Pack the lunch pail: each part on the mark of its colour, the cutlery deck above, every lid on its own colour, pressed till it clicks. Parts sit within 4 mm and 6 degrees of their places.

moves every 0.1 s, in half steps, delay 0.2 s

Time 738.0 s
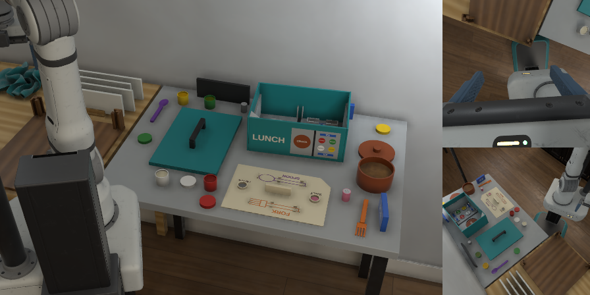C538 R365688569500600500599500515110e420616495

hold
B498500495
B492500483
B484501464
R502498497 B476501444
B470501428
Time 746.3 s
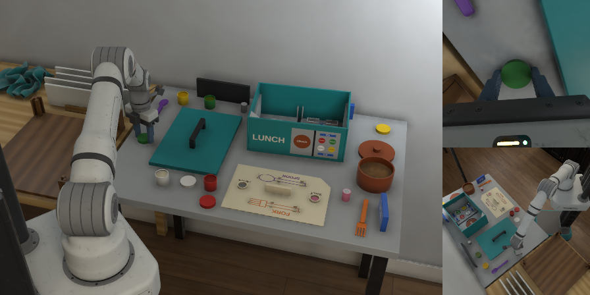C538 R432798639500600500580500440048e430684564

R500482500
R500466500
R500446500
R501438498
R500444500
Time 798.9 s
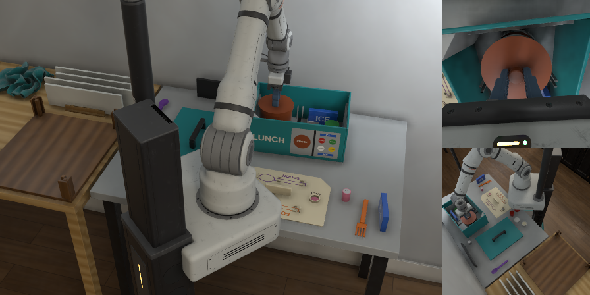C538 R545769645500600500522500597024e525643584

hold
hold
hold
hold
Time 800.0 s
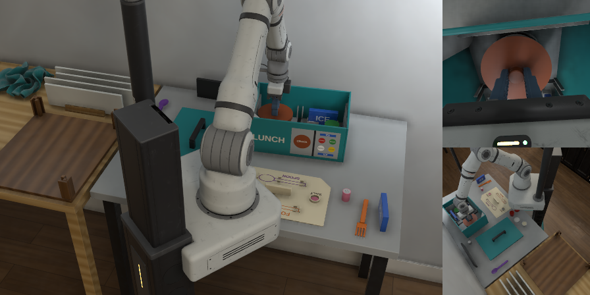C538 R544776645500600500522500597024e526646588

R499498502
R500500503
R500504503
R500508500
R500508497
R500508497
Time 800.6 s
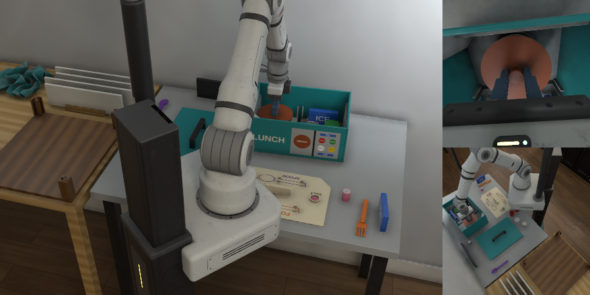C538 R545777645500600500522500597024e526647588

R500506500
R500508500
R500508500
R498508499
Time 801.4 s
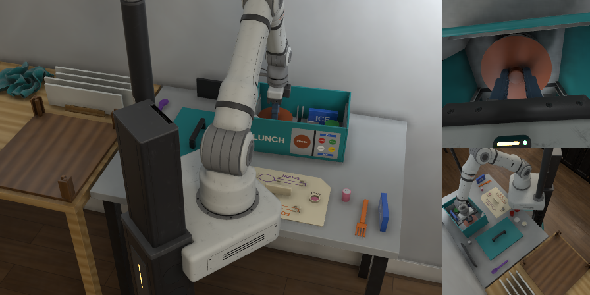C538 R545780645500600500522500597024e526649590

R500496500
hold
hold
R500498500500500500512
hold
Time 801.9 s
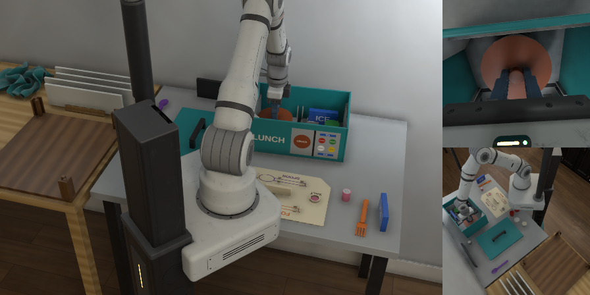C538 R545780645500600500522500597024e526649590

hold
hold
hold
hold
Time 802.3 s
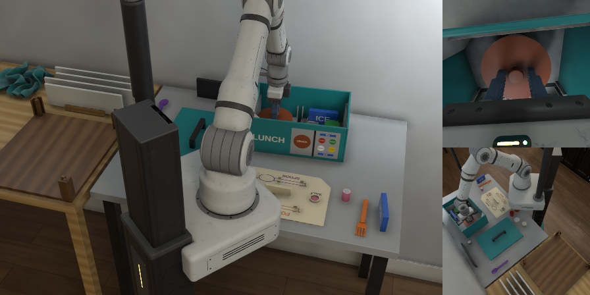C538 R545780645500600500522500597036e526649590

hold
R500476497
R503450492
R518420471500506500500
R536410445500516500500
R555420417500532500500
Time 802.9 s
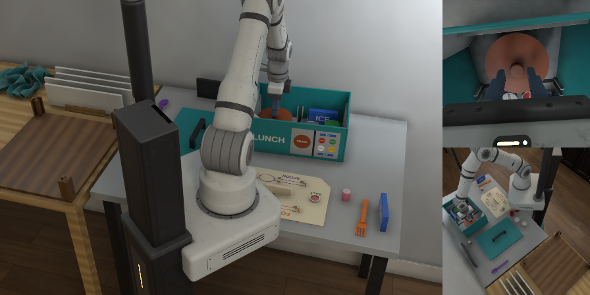C538 R545774644500600500523500597036e526646587

R568442396500546500500
R573466385499554502500
R576482380497556500500
R577494378498556499500
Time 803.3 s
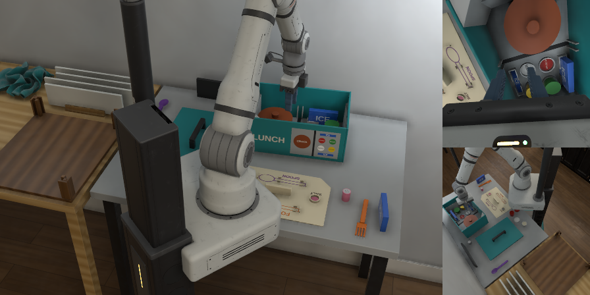C538 R557759627500600501546499589036e528634571

R577502378498556499500
R577510378500556500500
R579514380498556499497
R579518380498558499497
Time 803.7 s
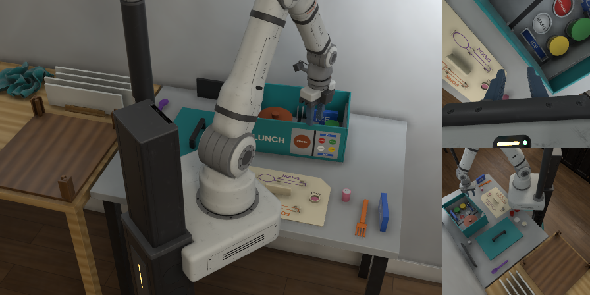C538 R573758602500600500576500564036e533628558

R579522380498558499497
R577526378498556499500
R579528380498556499500
R576532380498556499500
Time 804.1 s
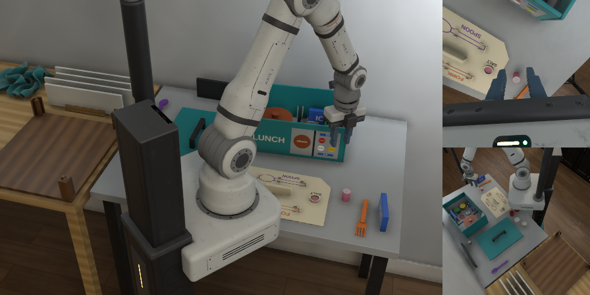C538 R589762578500600501596500529033e542628548

R577536383498552499500
R573538388498540499500
R568540396500528500500
R553536420
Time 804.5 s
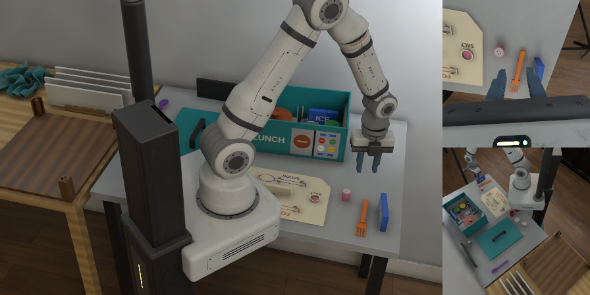C538 R604768554500600500600500493033e554632538

R535530449498504499500
R517518475
R506506492
hold
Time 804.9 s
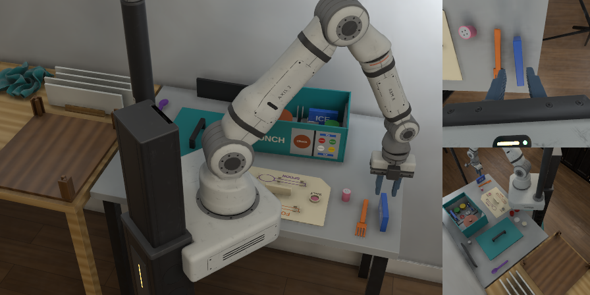C538 R614775540500600500599500484033e564637530

hold
hold
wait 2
R500502500
hold
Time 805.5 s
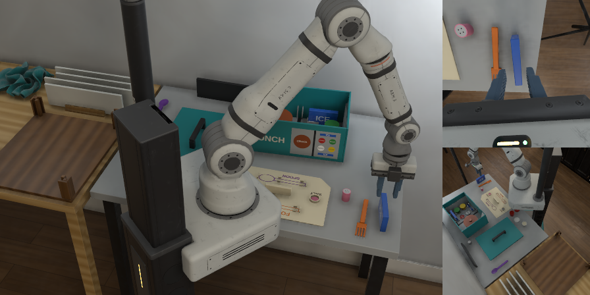C538 R614775539500600500599500484033e565638530

hold
hold
R502522501
R504544501500502500490
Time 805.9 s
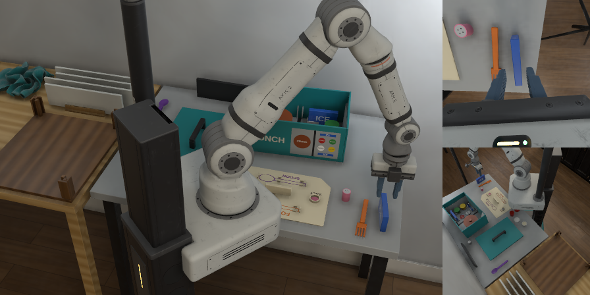C538 R614775539500600500599500484033e565638530

R503556500
R500548500500500500500
R497530500
hold
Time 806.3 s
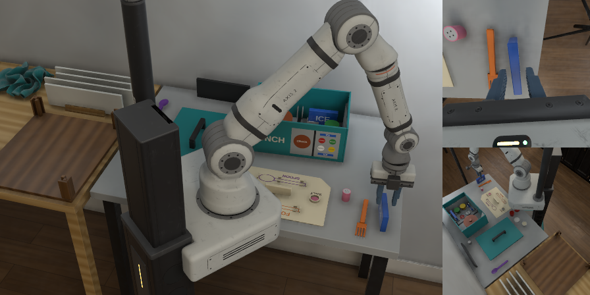C538 R615784539500600500599500483027e570642531

hold
R498498499500500500484
hold
hold
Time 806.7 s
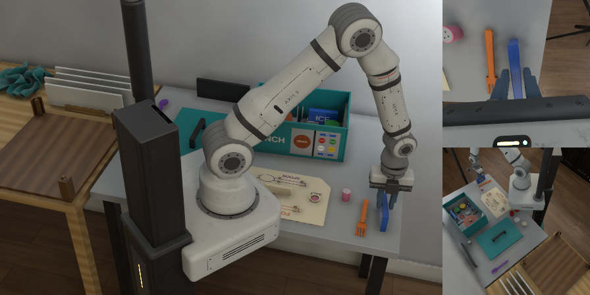C538 R615786540500600500599500484019e573645532

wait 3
R500482500
R499460504500498500500
R491432520500490500500
R480414542500480500500
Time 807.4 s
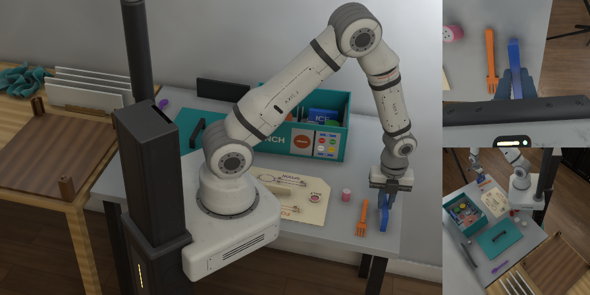C538 R614786540500600500599500484015e572644531

R469408569500458500500
R461414587500440500500
R455426603502430501500
R452436611502426501500
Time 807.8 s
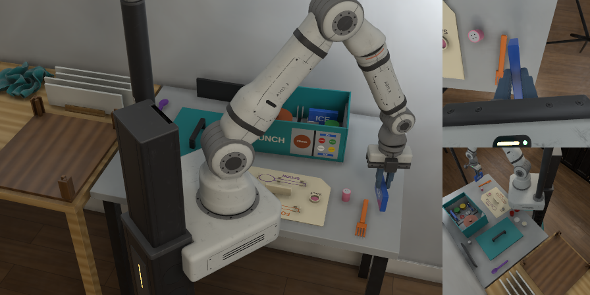C538 R611770547501600500600499499015e559634534

R450444614502426501500
R449450615500426500500
R448456617500426500500
R448460620502426501500
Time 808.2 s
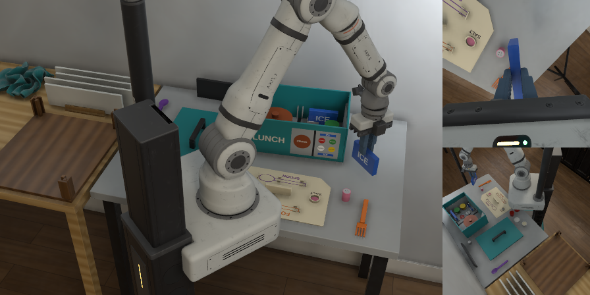C538 R601756569500600500588500548015e546628541

R447468622502426501500
R446474623502428501500
R447486619502440501500
R453498609502456501500
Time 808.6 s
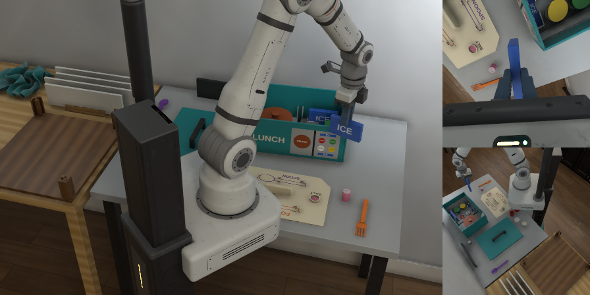C538 R590747593500600500552500585015e537626548

R467514579500476500500
R480524547
R492520519
R498508506
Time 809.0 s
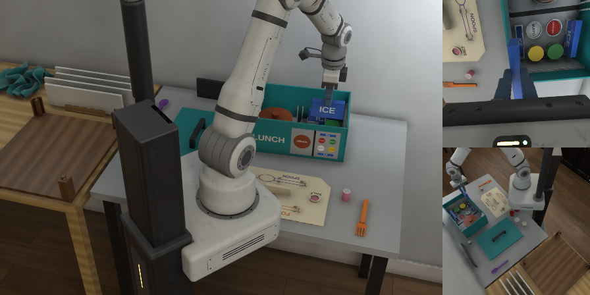C538 R580746614500600500522500598015e535629558

hold
hold
R498518499
R497542498
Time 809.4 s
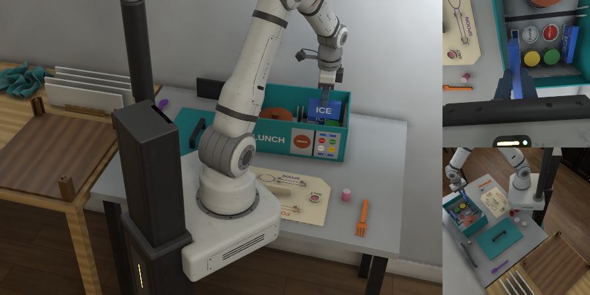C538 R579749617500600500522500598015e535630561

R497570500
R497590500
R500598500
R500594500
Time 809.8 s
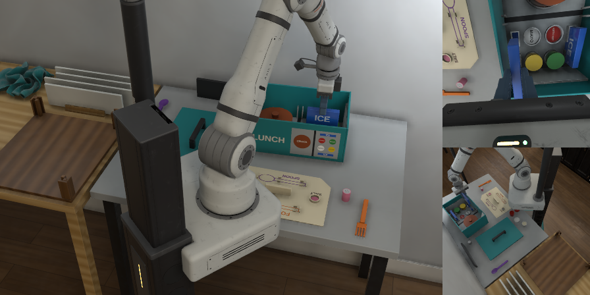C538 R579759617500600500522500598015e538633564

R498574499
R498550499
R498524499
hold
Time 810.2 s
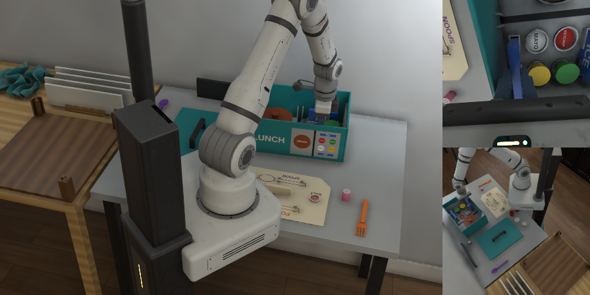C538 R579777617500600500522500598015e545642573

hold
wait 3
R501500498
R501504498502500501500
R501506498
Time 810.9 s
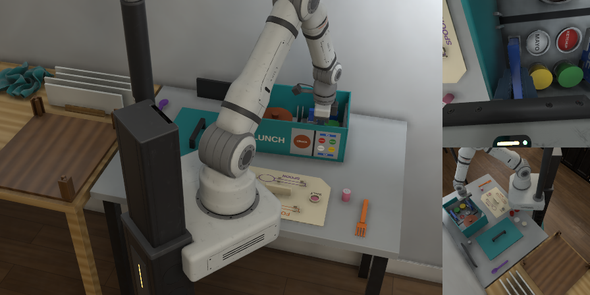C538 R578779617500600500522500598015e546644574

R500508500
R500508500
R500508500
R500508500
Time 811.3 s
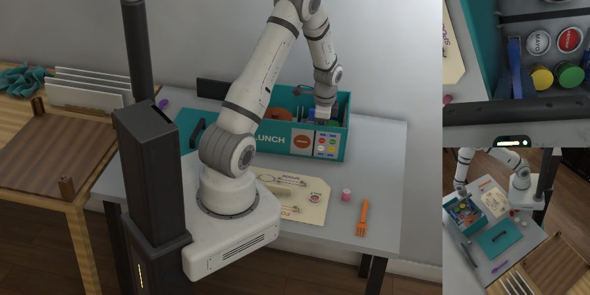C538 R579780616500600501522500598015e547645575

R500508500
R500510500
R500510500
R500508500
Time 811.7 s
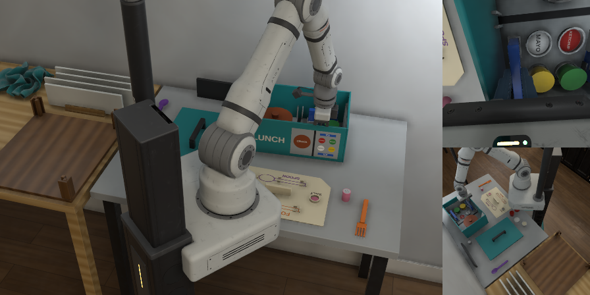C538 R579782617500600501522500598015e547646576

R500506500
R500504500
hold
hold
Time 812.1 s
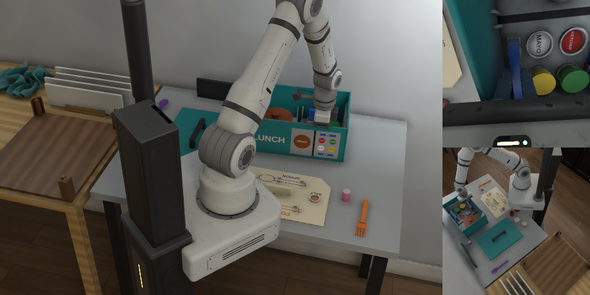C538 R579784617500600501522500598015e548647576

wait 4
R500500500500500500510
R500500500500500500503
hold
R498500499
hold
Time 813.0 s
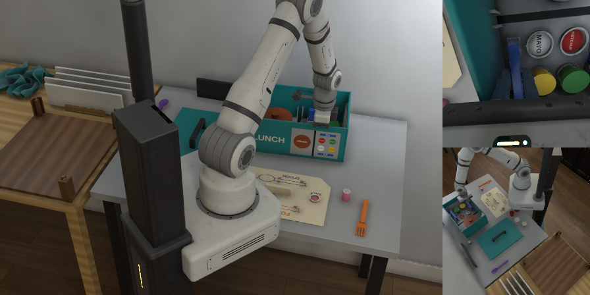C538 R579784617500600500522500598022e548647577

hold
hold
hold
hold
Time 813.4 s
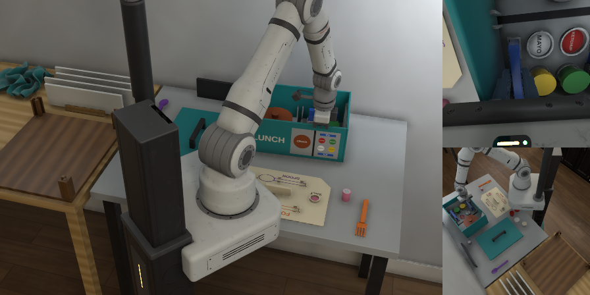C538 R579784617500600500522500598018e548647577

R500484500
R500464500
R500438500
R500422500
R500414500
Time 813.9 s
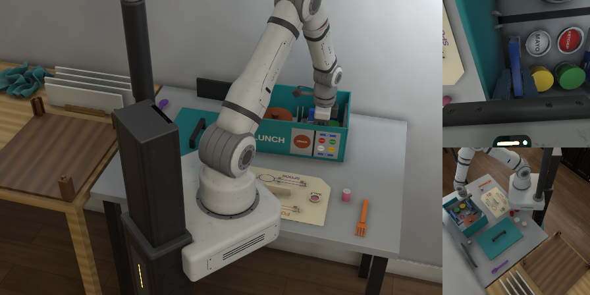C538 R579780617500600501522499598018e547645575

R500420500
R500438500
R500460500
R500480500
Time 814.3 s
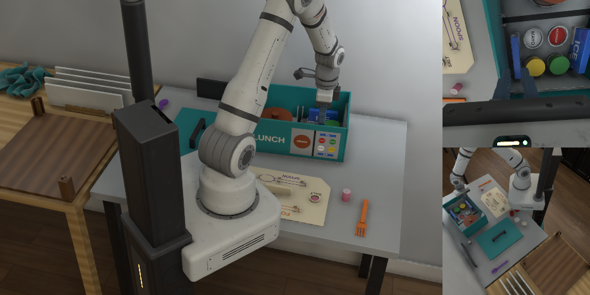C538 R579763617500600501522499598018e541637567

hold
hold
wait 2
B496500500
B487500500
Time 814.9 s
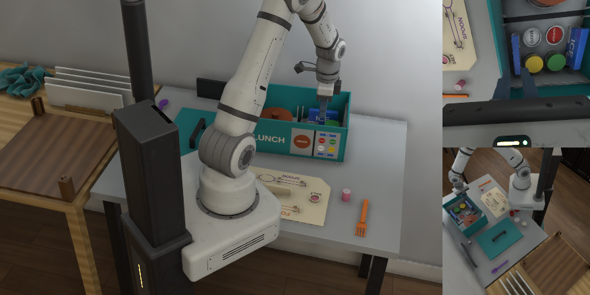C538 R579759617500600500522500598018e539634565

B476500500
B466500499
B457500499
B450500498
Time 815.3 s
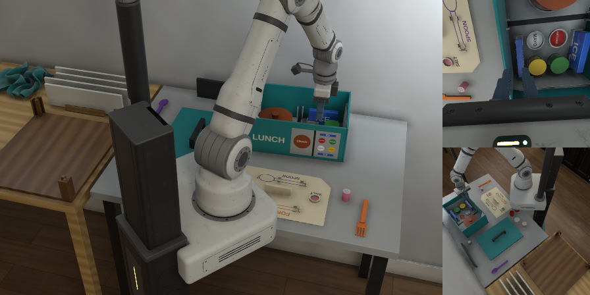C538 R575760614500600500522500598018e535634562

B446500498
B443500497
B443500497
B446501497
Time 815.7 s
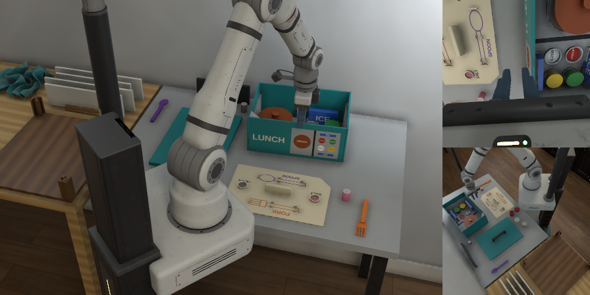C538 R558759603500600500522500598018e518634552

B452501496
B460501497
B469501498
B479501499
